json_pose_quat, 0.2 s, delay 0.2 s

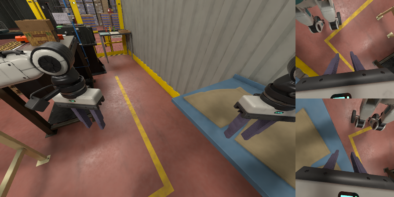R 370 -298 948, 0 0 -100, 1 100 0, 50. L 359 238 948, 0 0 -100, 1 100 0, 45. Base. Head 6 41. Camera 153 8 1287, 75 8 -66, 10 -99 0
{"right": {"position": [0.370, -0.298, 0.948], "rotation": [0.002, 0.005, 1.000, 0.000], "gripper": 0.050}, "left": {"position": [0.359, 0.238, 0.948], "rotation": [0.001, 0.003, 1.000, -0.001], "gripper": 0.045}, "base": [0.000, 0.000, 0.000], "head": [0.101, 0.720]}

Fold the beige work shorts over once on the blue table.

{"right": {"position": [0.371, -0.298, 0.948], "rotation": [0.001, 0.005, 1.000, 0.000]}, "left": {"rotation": [0.000, 0.004, 1.000, -0.001]}, "base": [0.109, 0.000, 0.000]}
